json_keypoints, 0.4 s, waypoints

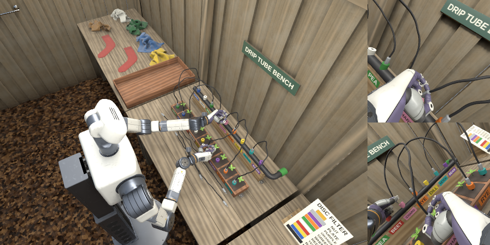R 588 24 943, 73 64 -25, 66 -75 2, 1, tips 18 35 106, 21 57 108, 7 45 62, -10 44 55, -22 42 50. L 764 94 1020, 73 -63 -26, -67 -74 -6, 0, tips 15 -37 104, 19 -57 108, 7 -45 62, -10 -43 55, -22 -42 50. Base. Camera 83 -585 2204, 28 53 -80, 88 -48 -1
{"right": {"points": [500.7, -52.7, 972.3, 581.1, 31.9, 942.5, 594.9, 16.4, 942.9], "thumb": [17.6, 35.1, 105.7], "index": [20.6, 56.7, 107.8], "middle": [6.7, 45.2, 62.2], "ring": [-9.8, 43.6, 55.2], "little": [-22.2, 42.4, 50.4]}, "left": {"points": [676.7, 169.9, 1051.3, 757.3, 86.4, 1019.1, 770.7, 101.2, 1020.3], "thumb": [14.7, -36.5, 104.3], "index": [18.8, -56.8, 107.7], "middle": [6.5, -45.2, 61.7], "ring": [-10.2, -43.3, 55.4], "little": [-21.8, -42.3, 50.4]}, "base": [0.0, 0.0, 0.000]}

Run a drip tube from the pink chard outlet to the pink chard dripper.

{"right": {"points": [500.3, -53.1, 972.6, 581.0, 31.2, 942.7, 594.2, 16.3, 943.1], "thumb": [19.0, 46.3, 100.6], "index": [21.0, 43.7, 99.6], "middle": [6.7, 44.7, 62.8], "ring": [-10.0, 43.4, 55.4], "little": [-21.5, 42.0, 50.3]}, "left": {"points": [676.3, 170.1, 1051.5, 756.9, 86.7, 1019.1, 770.4, 101.7, 1020.4], "thumb": [19.3, -45.0, 100.3], "index": [21.4, -44.8, 99.7], "middle": [6.5, -45.6, 60.7], "ring": [-10.3, -43.3, 55.1], "little": [-22.0, -42.8, 49.5]}, "base": [0.0, -0.2, 0.000]}
